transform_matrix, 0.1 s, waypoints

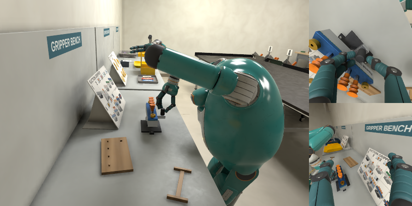R 523 -285 380, 24 96 -13, 97 -24 4, 126, tips 0 -75 146, 12 74 147, -12 74 147. L 339 -53 115, 25 8 -97, -85 49 -18, 25, tips 0 23 146, 12 -20 146, -12 -20 146. Base. Camera 222 1000 536, 15 -93 -35, -98 -18 5
right matrix: -0.005 0.971 0.241 0.523 0.131 -0.238 0.962 -0.285 0.991 0.037 -0.126 0.380; gripper: 0.126; thumb: 0.000 -0.075 0.146; index: 0.012 0.074 0.147; middle: -0.012 0.074 0.147
left matrix: -0.459 -0.853 0.250 0.339 -0.868 0.490 0.077 -0.053 -0.188 -0.181 -0.965 0.115; gripper: 0.025; thumb: 0.000 0.023 0.146; index: 0.012 -0.020 0.146; middle: -0.012 -0.020 0.146
base: 0.000 0.000 0.000

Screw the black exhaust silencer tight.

right matrix: -0.004 0.970 0.242 0.523 0.134 -0.240 0.962 -0.285 0.991 0.036 -0.129 0.379
left matrix: 0.171 -0.954 0.247 0.339 -0.985 -0.157 0.072 -0.054 -0.030 -0.256 -0.966 0.114; gripper: 0.028; index: 0.012 -0.021 0.147; middle: -0.012 -0.022 0.147
base: -0.001 0.000 0.000
